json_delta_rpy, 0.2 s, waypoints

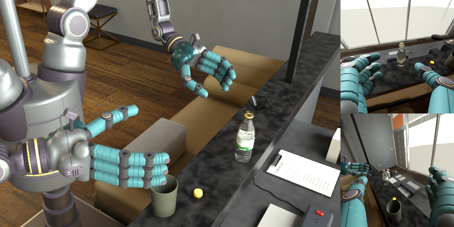R 627 -111 343, 56 82 -7, 82 -57 -12, 202, tips 0 -119 232, 37 116 235, 0 116 235, -37 116 235. L 560 440 235, 89 -22 -41, -25 -97 -2, 114, tips 0 75 232, 37 -68 235, 0 -68 235, -37 -68 235. Camera 1087 -665 874, -47 70 -54, 83 56 0

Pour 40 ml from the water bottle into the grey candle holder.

{"right": {"position": {"x": -0.1, "y": -0.3, "z": -0.6}, "rotation": {"roll": 0.0, "pitch": 0.0, "yaw": 0.1}, "index": {"index_x": 0.0, "index_y": -0.1, "index_z": 0.0}, "middle": {"middle_x": 0.0, "middle_y": -0.1, "middle_z": 0.0}, "ring": {"ring_x": 0.0, "ring_y": -0.1, "ring_z": 0.0}}, "left": {"position": {"x": 28.9, "y": -28.9, "z": -35.1}, "rotation": {"roll": 0.7, "pitch": 4.6, "yaw": 4.0}, "thumb": {"thumb_x": 0.0, "thumb_y": -1.0, "thumb_z": 0.0}, "index": {"index_x": 0.0, "index_y": -3.0, "index_z": 0.0}, "middle": {"middle_x": 0.0, "middle_y": -3.0, "middle_z": 0.0}, "ring": {"ring_x": 0.0, "ring_y": -3.0, "ring_z": 0.0}}}
